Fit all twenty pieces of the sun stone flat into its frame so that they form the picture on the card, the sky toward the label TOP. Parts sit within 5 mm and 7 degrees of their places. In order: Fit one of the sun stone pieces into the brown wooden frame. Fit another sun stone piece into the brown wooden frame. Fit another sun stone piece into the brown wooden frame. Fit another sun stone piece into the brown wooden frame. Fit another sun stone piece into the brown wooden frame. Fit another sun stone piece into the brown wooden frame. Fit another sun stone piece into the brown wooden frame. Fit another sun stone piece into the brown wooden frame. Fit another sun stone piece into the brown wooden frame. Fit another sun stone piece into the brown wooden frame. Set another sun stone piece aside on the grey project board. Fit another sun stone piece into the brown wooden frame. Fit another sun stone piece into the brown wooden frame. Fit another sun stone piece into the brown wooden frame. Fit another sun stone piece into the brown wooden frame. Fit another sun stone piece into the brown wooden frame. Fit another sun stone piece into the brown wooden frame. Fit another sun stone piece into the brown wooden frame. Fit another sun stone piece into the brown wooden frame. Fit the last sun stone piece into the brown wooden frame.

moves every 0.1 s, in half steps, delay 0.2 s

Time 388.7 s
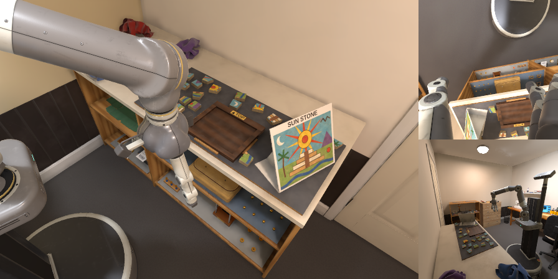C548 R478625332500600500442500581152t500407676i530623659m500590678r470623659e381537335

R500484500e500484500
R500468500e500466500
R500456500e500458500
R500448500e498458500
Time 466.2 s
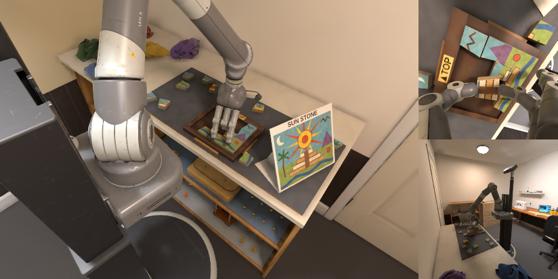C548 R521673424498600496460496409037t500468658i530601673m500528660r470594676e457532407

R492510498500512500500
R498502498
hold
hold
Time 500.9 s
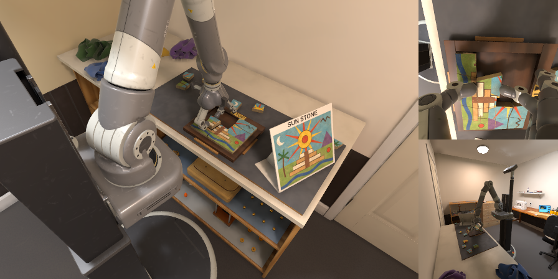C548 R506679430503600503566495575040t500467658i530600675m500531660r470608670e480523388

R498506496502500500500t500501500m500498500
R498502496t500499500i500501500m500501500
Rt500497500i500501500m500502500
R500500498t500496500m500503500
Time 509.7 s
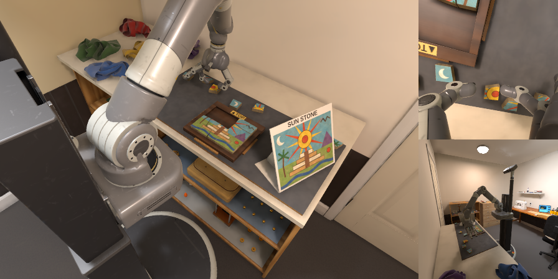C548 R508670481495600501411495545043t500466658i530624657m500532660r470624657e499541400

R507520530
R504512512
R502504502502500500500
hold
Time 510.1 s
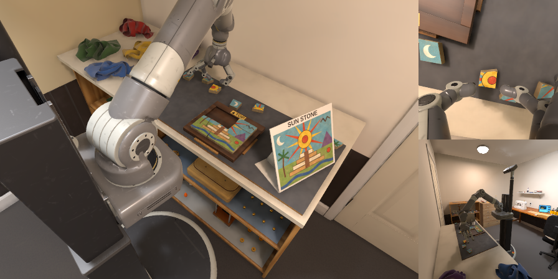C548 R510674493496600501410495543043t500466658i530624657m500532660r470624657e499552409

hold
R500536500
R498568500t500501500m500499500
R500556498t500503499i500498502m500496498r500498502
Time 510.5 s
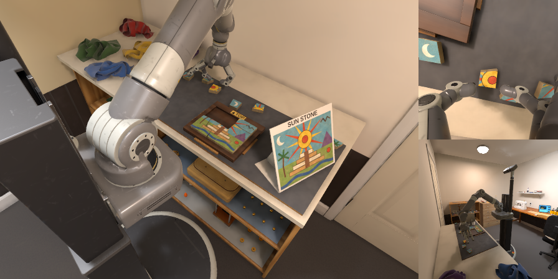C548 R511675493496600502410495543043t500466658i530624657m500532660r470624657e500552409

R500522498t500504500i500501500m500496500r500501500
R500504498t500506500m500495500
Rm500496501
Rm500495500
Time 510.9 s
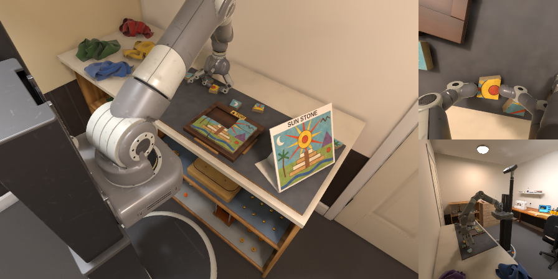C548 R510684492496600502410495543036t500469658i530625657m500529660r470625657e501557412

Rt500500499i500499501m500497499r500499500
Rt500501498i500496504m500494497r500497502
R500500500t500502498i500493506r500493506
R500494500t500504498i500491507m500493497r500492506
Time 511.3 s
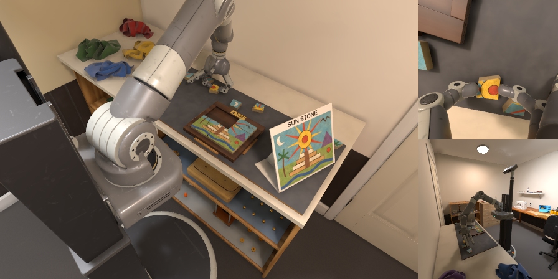C548 R510684492496600502410495543035t500470658i530625657m500528661r470622659e501557412

R500486500i500489508m500494498r500494505
R500474500i500493505r500495504
R502462494500504500500i500497502r500498501
R507452466500528500500
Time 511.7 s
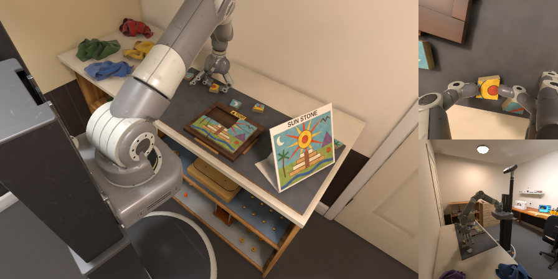C548 R510683492496600502410495543035t500469658i530609669m500528660r470611669e501557411

R512452434500552500500
R514464416500568500500i500503498r500502499
R515480410500576502500
R517492408498576502500
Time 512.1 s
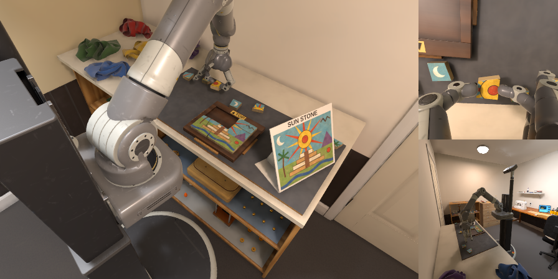C548 R512673483497600504425495566035t500469658i530605672m500528660r470604673e499546405

R517496408498576500500
R517498408498576500500
R517500408498576502500
R517504408500576502500
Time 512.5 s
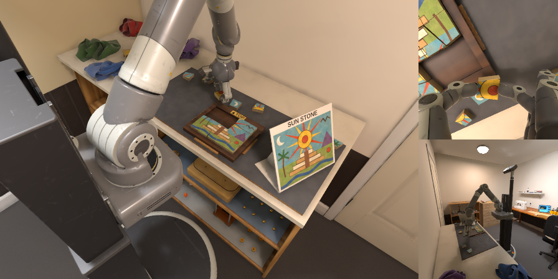C548 R516671462499600505476495597035t500469658i530605672m500528660r470607671e494533394

R517506410500576500500
R514510416498570500500
R512514428498560500500
R509520450498542500500
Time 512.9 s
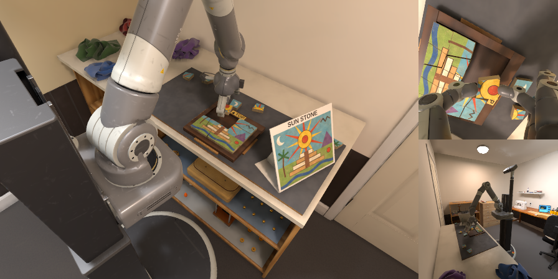C548 R519672442502600506535494594035t500469658i530605672m500528660r470607671e489525386

R505520472498524500500
R502512488
hold
hold
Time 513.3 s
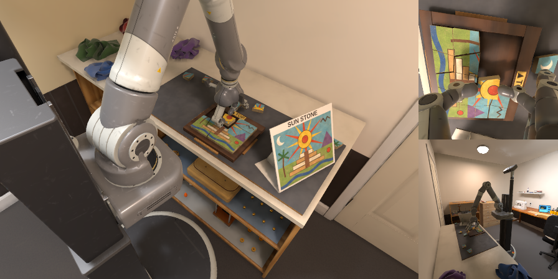C548 R521676432503600504560495580035t500469658i530605672m500528660r470607671e487524385

R500500500500500500500
hold
R498502500
R498504502500502500500
R498512504
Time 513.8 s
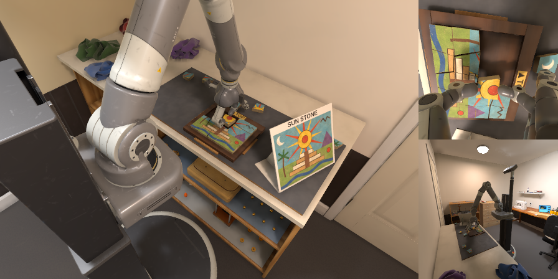C548 R521676432503600504560495580035t500469658i530605672m500528660r470607671e487524386

R500520502
R500518498
R500512496t500503499i500502499m500495498
R500506494t500501500i500501500m500498500r500501500
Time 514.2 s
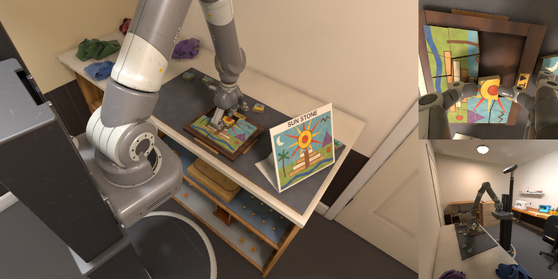C548 R520680433503600504560495580035t500469658i530605672m500528660r470607671e488526388

R500502494t500499500m500501500
Rt500498500m500502500
R500500498t500497500m500503500
Ri500501499m500503500
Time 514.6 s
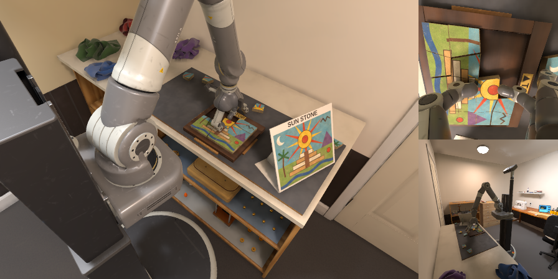C548 R520681431503600504560495579036t500469658i530605672m500528660r470607671e489527388

Ri500504497r500502499
Ri500504497
Rt500499500r500502499
R500498500
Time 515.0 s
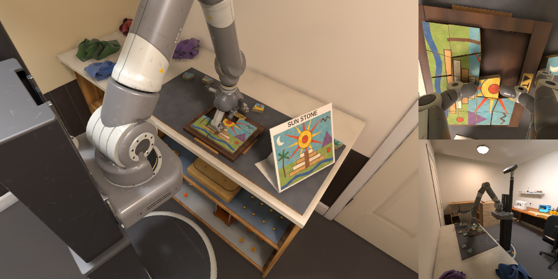C548 R520681431503600504560495580041t500467658i530604673m500531660r470610669e489527388

R500492500
R498482502500504500500t500501501i500507495m500499500r500506496
R493464522500522500500i500514490r500507495
R489452544500546500500t500501500i500513491
R484460562500562500500i500518486r500505496
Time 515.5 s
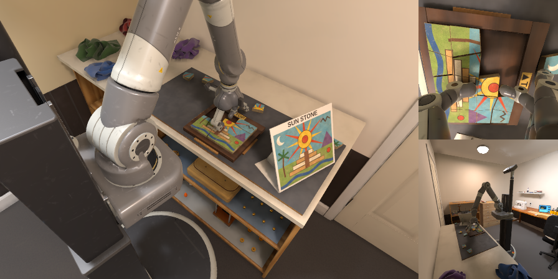C548 R520679432503600504561495579041t500467658i530604673m500531660r470611669e488525387

R484474570500572500500i500512490r500506495
R484484574500576500500i500509493r500507494
R482490574500576500500i500508493r500507494
R480492573500578500500i500505496
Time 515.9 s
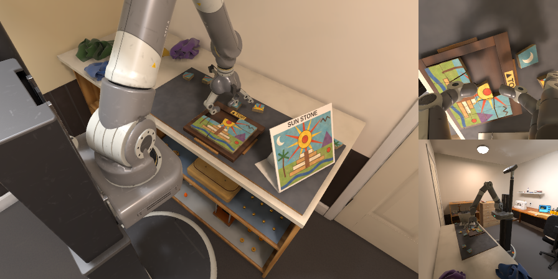C548 R518670444504600503590495544039t500468658i530618663m500530660r470618663e478525392

R482494574500576500500i500503497
R482496574500576500500
R484498572500576500500
R484500572500576498500
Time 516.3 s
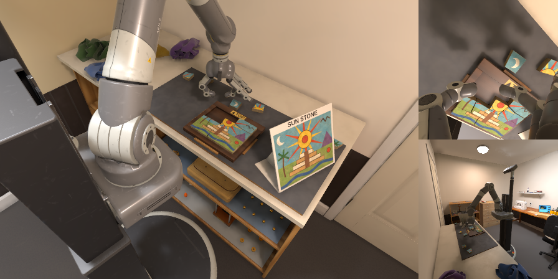C548 R514668461504600499599495485039t500468658i530624658m500530660r470624657e469531403

R482500574500576498500
R482502574502576500500
R484504574502576500500
R484504572502576500500
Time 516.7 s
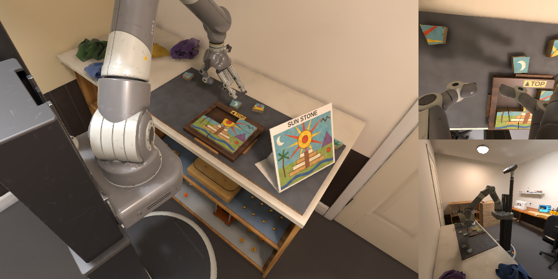C548 R510668477504600496573495431039t500468658i530625657m500530660r470624657e461541415

R482504572500576500500
R482506572500576500500
R484510572502576500500
R486512566502570500500
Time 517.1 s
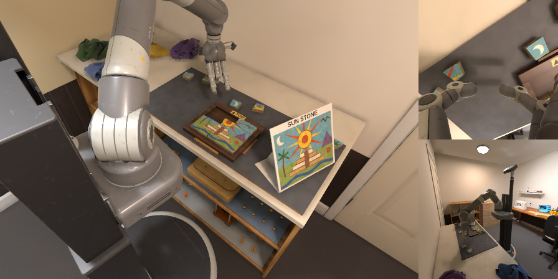C548 R506669493501600495521495402039t500468658i530625657m500530660r470624657e456554425

R488514558502560498500
R493518540502542498500
R495518524502524500500
R500510510502510500500
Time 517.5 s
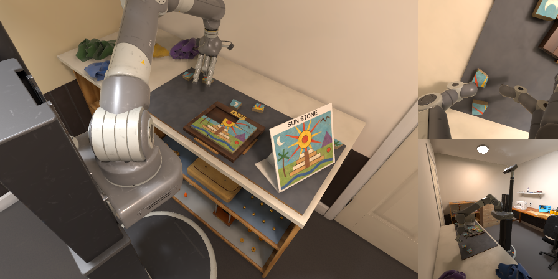C548 R503672509499600495463495407039t500468658i530625657m500530660r470624657e456572433

R502502502502502500500
hold
hold
R498538500
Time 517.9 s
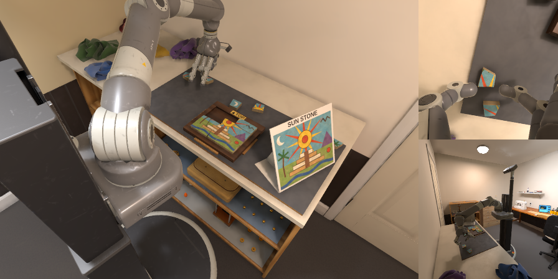C548 R502674511498600495456495410039t500468658i530625657m500530660r470624657e456574433

R498570500
R500558500t500502500i500498502m500496499r500499501
R500522500t500503500i500500501m500496500r500500499
Rt500505500m500495500
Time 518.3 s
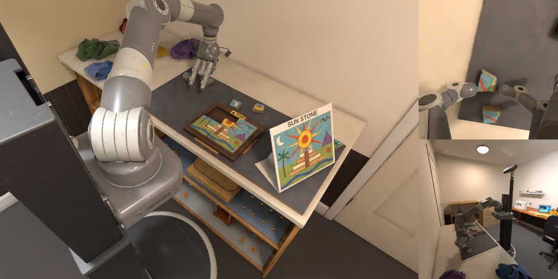C548 R502683511498600495457495410039t500468658i530625657m500530660r470624657e457579435

Rm500495500r500501499
Rt500504500m500495500
R500500498t500499500m500499500
Rt500500499i500499501m500496498r500501499
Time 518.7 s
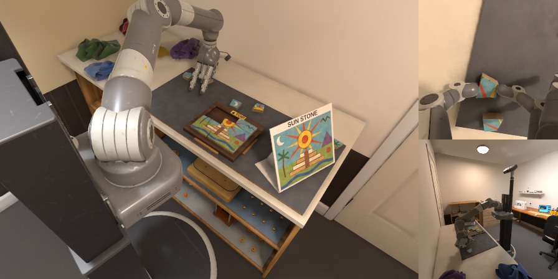C548 R502685511498600496457495410031t500471658i530624658m500526660r470621661e457579435

R500500500t500502498i500494505m500494497r500496503
R500494500i500491508m500495497r500492506
R500486500t500504498i500491507m500494498r500492506
R500474500i500492506r500495504
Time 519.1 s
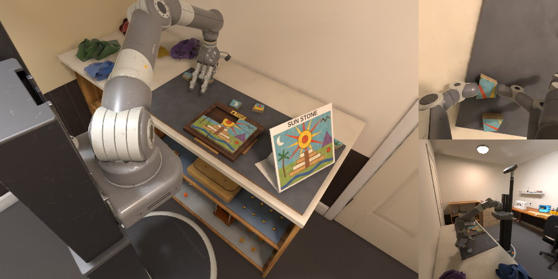C548 R502685511498600496457495410030t500471658i530622659m500524660r470620661e457579435

R500464496500494500500i500494505r500498501
R503456474500470500500
R507456452500444500500i500499500
R510466440500430500500i500498501r500496502
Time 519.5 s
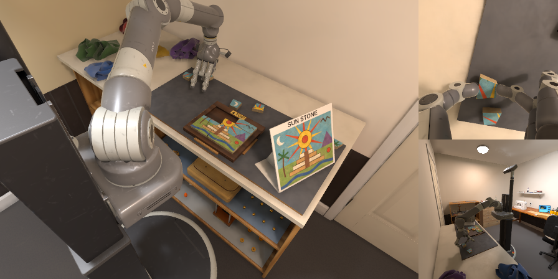C548 R502679511498600496458496409030t500471658i530609670m500524660r470609670e456575434

R510480434498424500500i500495503r500494504
R510488434498422500500i500494504r500493504
R510490434498422500500
R510492434498422500500
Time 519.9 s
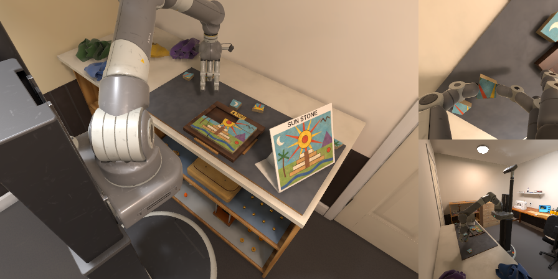C548 R504672499501600496508496400030t500471658i530607671m500524660r470605671e455559427

R510496434498422500500i500500499r500498501
R510496434498424500500
R510496434498424500500i500500499r500498501
R510498434500422500500i500496502
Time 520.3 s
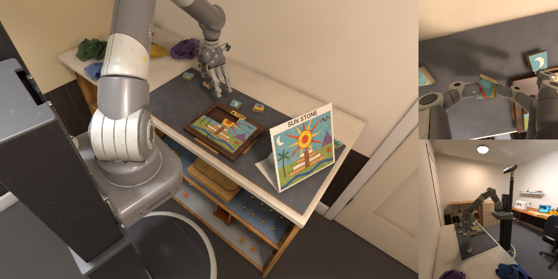C548 R506671484503600497564495423030t500471658i530602674m500524660r470601674e458545419

R510500434500422500500i500494503
R510500434498424500500
R510502434498424500500
R510504434498424500500i500497501r500498500
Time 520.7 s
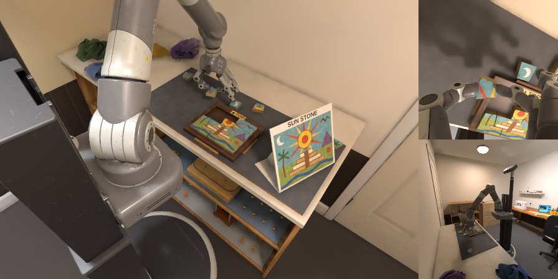C548 R508671468505600500598495482030t500471658i530598675m500524660r470599675e466533406

R510504434498424502500
R510506436498424502500
R510508436500424500500r500498501
R510510440500430500500
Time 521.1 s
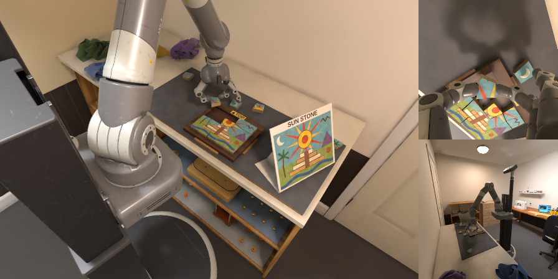C548 R510672453504600502591495541030t500471658i530594676m500524660r470597675e475526396

R508514446498440502500
R505518462498458502500
R505516480500474500500
R500510492500488500500
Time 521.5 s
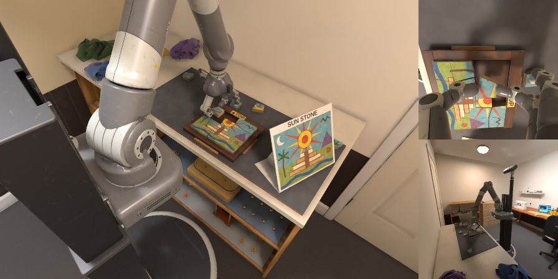C548 R511675441503600504560495580030t500471658i530594676m500524660r470595676e482524389

R500504496
hold
hold
R500498502
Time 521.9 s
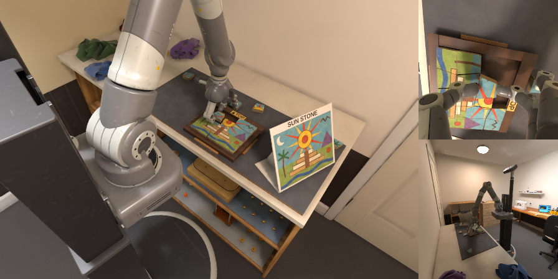C548 R512676439502600504553495585030t500471658i530594676m500524660r470595676e483525389

R502502504500502500500t500503499i500503499m500495498r500502499
R502512502i500505498m500496498r500504498
R500520500i500507497r500506497
R500516498i500507496r500507496
R500510498t500502499i500506496r500507496
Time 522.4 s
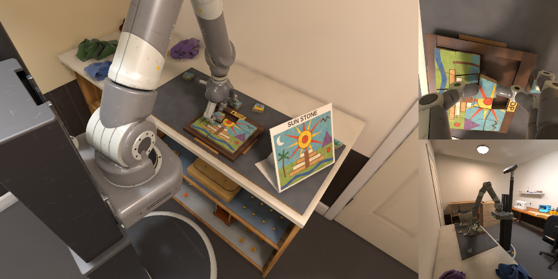C548 R512678439502600504554495584030t500471658i530598675m500524660r470597675e484526391

R500508496i500506497m500497499r500506497
R500504494i500503498
Rt500501500i500499501m500499500r500499501
R500500498502500498500t500499500i500496502m500501500r500496502
